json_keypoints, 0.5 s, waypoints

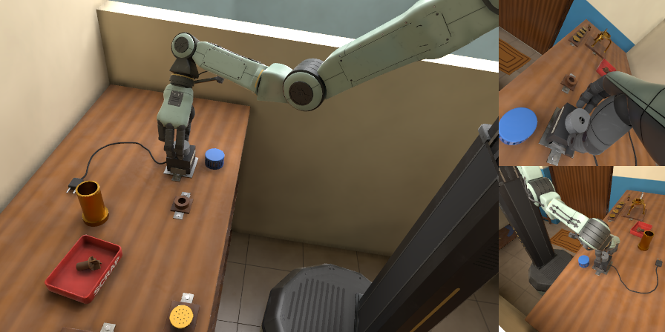R 657 -10 82, 0 0 -100, -9 100 0, 52, tips 19 20 149, 31 92 150, 8 92 150, -13 48 80. Camera 332 671 704, 13 -73 -67, -95 -28 11
{"arm": {"points": [656.7, -10.2, 201.9, 660.1, -46.0, 81.8, 653.5, 26.1, 81.9], "thumb": [19.2, 20.5, 148.5], "index": [31.0, 92.0, 150.2], "middle": [8.3, 91.9, 150.0], "ring": [-13.4, 48.4, 79.9]}}

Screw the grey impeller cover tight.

{"arm": {"points": [657.9, -10.0, 201.5, 659.8, -39.8, 81.4, 656.3, 20.1, 81.5], "thumb": [19.2, 22.4, 148.6], "index": [31.0, 81.0, 150.2], "middle": [8.3, 82.6, 150.0], "ring": [-13.4, 48.4, 80.0]}}
